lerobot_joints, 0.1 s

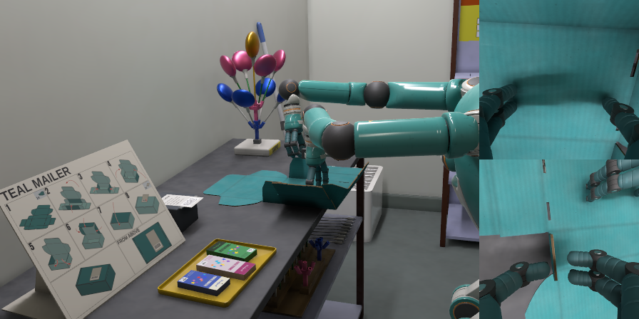R joints 109 41 -58 45 99 -100 -56, 637 -123 73, -19 30 -93, 9 95 29, 18, tips 0 -18 129, 12 17 130, -12 17 130. L joints 109 41 -72 87 88 -90 -23, 539 32 18, 0 -1 -100, 5 100 -1, 105, tips 0 62 145, 12 -59 146, -12 -60 146. Torso joints 367. Base. Camera 140 1588 593, 37 -89 -28, -93 -37 -6
{"right_j1.pos": 108.9, "right_j2.pos": 40.7, "right_j3.pos": -57.6, "right_j4.pos": 45.3, "right_j5.pos": 98.8, "right_j6.pos": -99.6, "right_j7.pos": -56.3, "right_grip.pos": 14, "right_thumb_x.pos": 0.0, "right_thumb_y.pos": -18.4, "right_thumb_z.pos": 128.8, "right_index_x.pos": 11.5, "right_index_y.pos": 16.7, "right_index_z.pos": 130.0, "right_middle_x.pos": -11.5, "right_middle_y.pos": 16.8, "right_middle_z.pos": 130.1, "left_j1.pos": 109.4, "left_j2.pos": 41.0, "left_j3.pos": -71.9, "left_j4.pos": 86.6, "left_j5.pos": 87.6, "left_j6.pos": -89.8, "left_j7.pos": -23.5, "left_grip.pos": 83, "left_thumb_x.pos": 0.0, "left_thumb_y.pos": 62.3, "left_thumb_z.pos": 145.2, "left_index_x.pos": 11.5, "left_index_y.pos": -58.7, "left_index_z.pos": 146.5, "left_middle_x.pos": -11.5, "left_middle_y.pos": -60.2, "left_middle_z.pos": 146.4, "t1.pos": 366.9, "forward.pos": 0.0, "left.pos": 0.0, "turn_left.pos": 0.0}

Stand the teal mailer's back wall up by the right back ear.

{"right_j1.pos": 107.0, "right_j2.pos": 40.6, "right_j3.pos": -57.8, "right_j4.pos": 47.3, "right_j5.pos": 97.7, "right_j6.pos": -98.1, "right_j7.pos": -55.1, "right_grip.pos": 10, "right_thumb_x.pos": 0.0, "right_thumb_y.pos": -14.4, "right_thumb_z.pos": 126.8, "right_index_x.pos": 11.5, "right_index_y.pos": 12.7, "right_index_z.pos": 129.0, "right_middle_x.pos": -11.5, "right_middle_y.pos": 12.8, "right_middle_z.pos": 129.1, "left_j1.pos": 109.2, "left_j2.pos": 39.8, "left_j3.pos": -73.2, "left_j4.pos": 85.8, "left_j5.pos": 86.5, "left_j6.pos": -90.1, "left_j7.pos": -23.0, "left_grip.pos": 86, "left_thumb_x.pos": 0.0, "left_thumb_y.pos": 63.5, "left_thumb_z.pos": 144.8, "left_index_x.pos": 11.5, "left_index_y.pos": -65.2, "left_index_z.pos": 147.0, "left_middle_x.pos": -11.5, "left_middle_y.pos": -59.3, "left_middle_z.pos": 147.2, "t1.pos": 366.2, "forward.pos": 0.1, "left.pos": 0.0, "turn_left.pos": 0.0}
